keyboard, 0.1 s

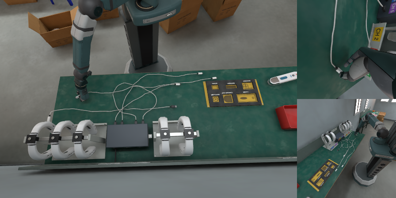R -499 956 363, -71 69 11, 38 52 -77, 10, tips 15 29 125, 15 65 126, 6 43 74. Base. Camera 989, -3 94 33, 100 3 0

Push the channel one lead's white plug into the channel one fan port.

> a1
